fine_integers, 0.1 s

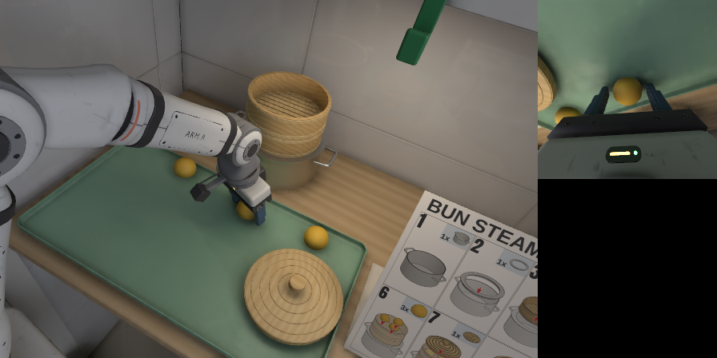R 571 -59 821, 23 -5 -97, 21 98 0, 68. Camera 145 -322 1432, 62 33 -72, 58 -80 13
57103,-5891,82091,3131,28860,-368,6754

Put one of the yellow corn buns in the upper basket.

57093,-5897,82102,3135,28874,-363,4872
